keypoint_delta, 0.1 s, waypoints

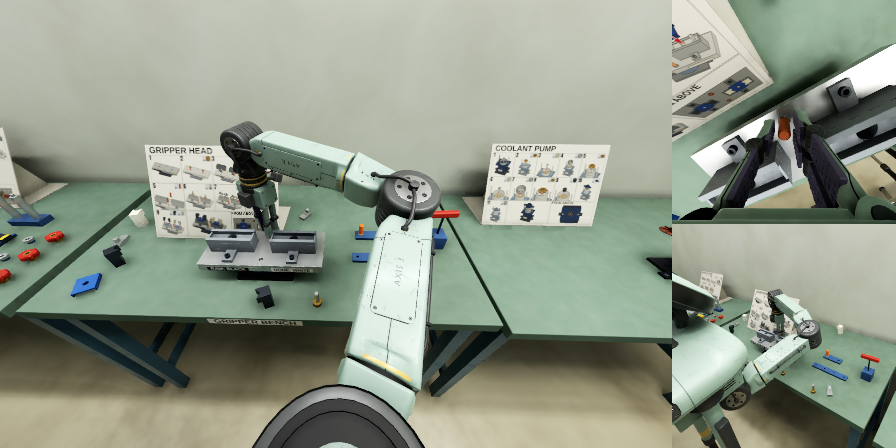R -198 427 480, 0 100 0, 85 0 -52, 23. Base. Head 1 41. Camera 539, 0 65 76, 100 0 0

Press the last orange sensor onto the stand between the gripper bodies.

R502479500499499501499499500 B500499500 E505500
